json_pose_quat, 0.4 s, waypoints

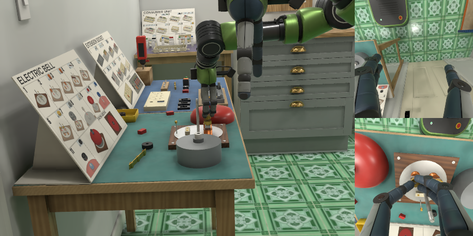R 469 -278 894, 0 0 -100, -17 99 0, 2, tips 0 -8 142, 12 9 146, -12 14 146. L 410 289 1115, 0 0 -100, 17 98 0, 126, tips 0 75 145, 12 -74 147, -12 -74 147. Base. Camera 479 931 1255, 6 -95 -30, -100 -5 -6
{"right": {"position": [0.469, -0.278, 0.894], "rotation": [0.001, -0.085, 0.996, -0.002], "gripper": 0.002, "thumb": [0.000, -0.008, 0.142], "index": [0.012, 0.009, 0.146], "middle": [-0.012, 0.014, 0.146]}, "left": {"position": [0.410, 0.289, 1.115], "rotation": [0.001, 0.087, 0.996, 0.002], "gripper": 0.126, "thumb": [0.000, 0.075, 0.145], "index": [0.012, -0.074, 0.147], "middle": [-0.012, -0.074, 0.147]}, "base": [0.000, 0.000, 0.000]}

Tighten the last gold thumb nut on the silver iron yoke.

{"right": {"position": [0.470, -0.275, 0.891], "rotation": [0.001, -0.080, 0.997, 0.002], "gripper": 0.035, "thumb": [0.000, -0.029, 0.146], "index": [0.012, 0.024, 0.147], "middle": [-0.012, 0.024, 0.147]}, "left": {"position": [0.412, 0.289, 1.115], "rotation": [0.001, 0.082, 0.997, 0.001]}}
